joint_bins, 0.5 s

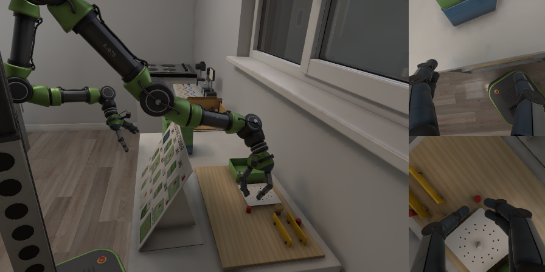R joints 18 33 43 -47 -64 -130, 568 -501 957, -35 -20 -91, -50 87 0, 25, tips 0 -22 146, 12 20 147, -12 21 147. L joints 2 -26 110 40 -87 33, 360 131 947, 51 -19 -84, -60 -77 -19, 126, tips 0 75 145, 12 -74 147, -12 -74 147. Torso joints 834. Base. Camera -21 -1022 1513, 53 74 -41, 83 -56 5

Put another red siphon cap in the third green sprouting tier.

132 135 95 117 147 148 0 128 137 128 128 119 128 128 119 128 128 128 128 128 128 128 255 128 128 128 128 128 128 128 128 128 128 128 128 128
